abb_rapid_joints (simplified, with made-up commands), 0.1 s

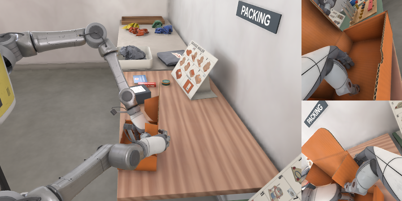R joints 48 53 -61 102 51 -13 95, 714 -85 169, -1 92 -39, 100 -1 -4, 41, tips 14 20 134, 25 77 136, 6 77 135, -11 79 131. L joints 92 36 -130 86 -11 -4 117, 673 35 21, 6 3 -100, -59 81 -2, 57, tips 13 -14 134, 25 -87 136, 7 -87 135, -11 -88 131. Torso joints 719. Base. Camera 635 -819 756, 8 86 -51, 100 -8 1
T_ROB_R: MoveAbsJ [47.5,53.1,-60.6,101.5,51.1,-13.3,94.8], v10, fine, tool0;
T_ROB_R: g_MoveTo 40.6;
T_ROB_R: Set_thumb [13.6,20.0,133.8];
T_ROB_R: Set_index [25.1,76.9,135.7];
T_ROB_R: Set_middle [6.3,76.8,135.3];
T_ROB_R: Set_ring [-11.5,79.3,131.1];
T_ROB_L: MoveAbsJ [92.3,36.3,-130.0,85.9,-10.7,-3.9,117.5], v10, fine, tool0;
T_ROB_L: g_MoveTo 57.0;
T_ROB_L: Set_thumb [12.6,-14.1,134.0];
T_ROB_L: Set_index [24.5,-87.3,135.9];
T_ROB_L: Set_middle [6.8,-87.3,135.3];
T_ROB_L: Set_ring [-11.1,-88.3,131.4];
Set_torso [719.0];
Set_base [0.0,0.0,0.0];

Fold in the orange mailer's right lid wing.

T_ROB_R: MoveAbsJ [52.7,56.8,-68.8,101.1,58.9,-7.1,90.6], v400, fine, tool0;
T_ROB_R: g_MoveTo 46.4;
T_ROB_R: Set_thumb [12.6,16.1,133.8];
T_ROB_R: Set_index [25.1,81.1,135.7];
T_ROB_R: Set_middle [6.3,81.0,135.4];
T_ROB_R: Set_ring [-11.5,84.0,131.1];
T_ROB_L: MoveAbsJ [95.6,37.5,-131.3,89.2,-9.8,-4.4,118.2], v150, fine, tool0;
T_ROB_L: g_MoveTo 58.1;
T_ROB_L: Set_thumb [12.6,-13.3,134.1];
T_ROB_L: Set_index [24.5,-87.4,135.8];
T_ROB_L: Set_middle [6.8,-87.4,135.3];
T_ROB_L: Set_ring [-11.1,-89.0,131.4];
Set_base [0.0,-0.1,0.0];
